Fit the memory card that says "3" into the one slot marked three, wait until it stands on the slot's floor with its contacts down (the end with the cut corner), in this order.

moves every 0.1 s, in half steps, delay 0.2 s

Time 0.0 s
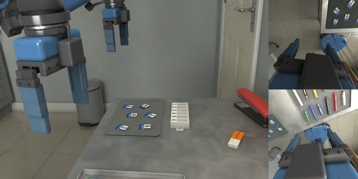C522 R470547342500600500462500407094e391503334 L485546468500600500463500407094e413511440

hold
B500502499
B499507497
B498513494
B496520491
B495526488
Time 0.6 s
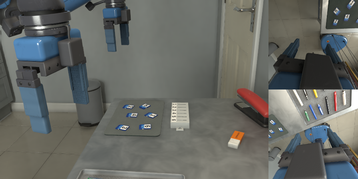C522 R470547343500600500462500408094e392503335 L485546468500600500462500407094e414511441

B495532486
B495537484
B494541481
B493544480
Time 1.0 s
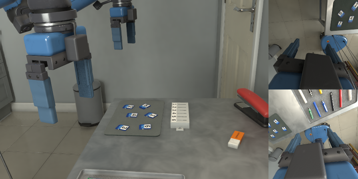C522 R471546351500600500458500409094e392503345 L491546475500600500459500409094e418511449

B493547479
B493549478
B493549477
B492549478
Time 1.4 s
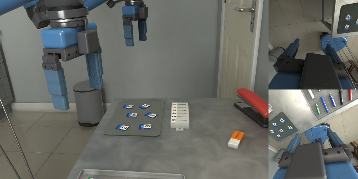C522 R473547363500600500453500412094e394503361 L502546486500600500453500412094e426511464

B493549478
B493547479
B494543480
B494539482
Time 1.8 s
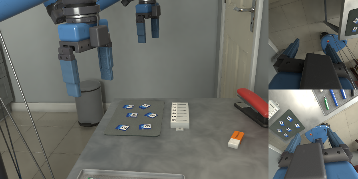C522 R477546376500600500447500415094e398503380 L514546497500600500447500415094e437511480

B494535484
B495530486
B496525489
B497519492
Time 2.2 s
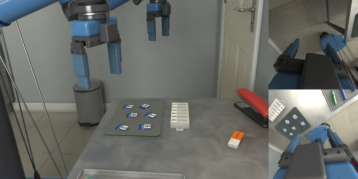C522 R480547386500600500442500418094e402503395 L524547504500600500442500418094e447511493

B498512494
hold
hold
hold
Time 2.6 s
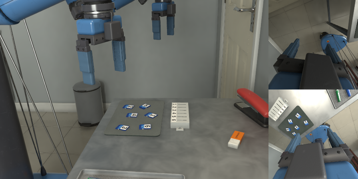C522 R482547390500600500440500420094e404503402 L528547508500600500440500420094e452511498

hold
hold
hold
R502504504500500500493 L498504484500500500492
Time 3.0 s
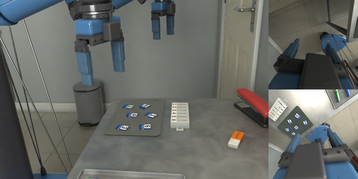C522 R481547389500600500440500420094e404503402 L528546507500600500440500420094e452511498

R502510507500498500487 L492506462500500500484
R500514508 L487510444
R500516508500496500480 L486512428497500500482
R502520513500496500500 L482514417485502505500
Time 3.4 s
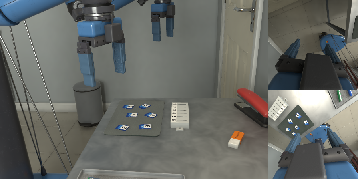C522 R482548391500600500441500419092e404503402 L527548502500600500440500420082e450511497

R502524516500496500494 L482516414472506509492
R503528517500496500500 L482516414468506511500
R503530520500494500493 L482514414466506512492
R503532520500494500500 L481512413466508512500
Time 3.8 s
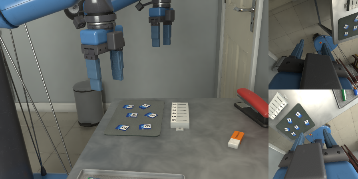C522 R482553393500600500443500418068e404503403 L523551483495599487439487422063e448512494

R502536518500494500494 L479510411466506512492
R502538518501494499500 L481512410466506509500
R502540518501494499493 L484512413466506509493
R503538517500494500500 L482510414466506512500
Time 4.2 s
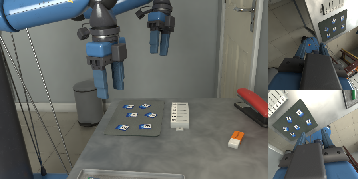C522 R483561398499600500447500415055e404503405 L518554464485592464438463431047e448512493

R505534515499494499494 L482508414466506512492
R505532513499494499500 L482508414465506511500
R502530510500496500493 L482510414465506511492
R502526507500496500500 L482508414466506509500
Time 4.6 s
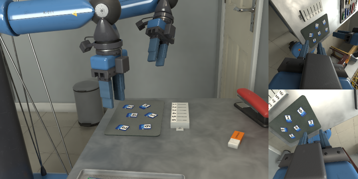C522 R484570401500600500451500413042e404503406 L514557444475578443439442446032e450511491

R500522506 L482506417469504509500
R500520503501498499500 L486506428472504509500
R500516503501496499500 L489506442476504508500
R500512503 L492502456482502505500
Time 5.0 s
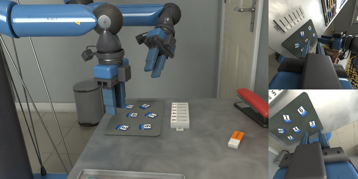C522 R484575403500600500453499412035e406502407 L510559426466561428442426465024e452510488

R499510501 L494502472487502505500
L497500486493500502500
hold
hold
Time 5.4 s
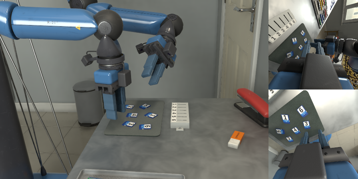C522 R484578403500600500455500411035e406502407 L508560417462550422445420475024e456508485

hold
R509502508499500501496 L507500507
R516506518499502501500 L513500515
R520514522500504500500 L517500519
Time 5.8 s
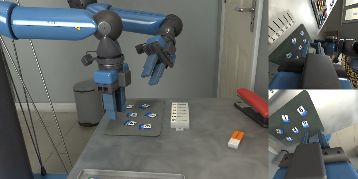C522 R484578403500600500455500411035e406502407 L508560417463550421445420476024e456509485

R520524519500506500500 L519500521
R514528514 L517500517
R506528508 L512500511
R500524503 L504498507
